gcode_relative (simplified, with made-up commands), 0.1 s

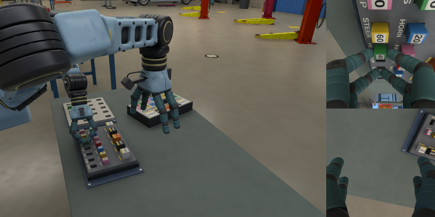R 332 -397 273, 0 0 -100, 0 100 0, 112, tips 19 -66 131, 19 66 131, -19 66 131, -19 -66 131. L 292 -50 42, -16 -43 -89, 95 -32 -2, 18, tips 19 16 130, 19 -18 131, -19 -8 128, -19 7 128. Base. Camera -57 -840 599, 61 64 -46, 73 -68 2

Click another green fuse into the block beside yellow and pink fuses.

T2 G91 G1 X1.3 Y3.1 Z10.4 A0.0 B0.0 C0.0 S22.8
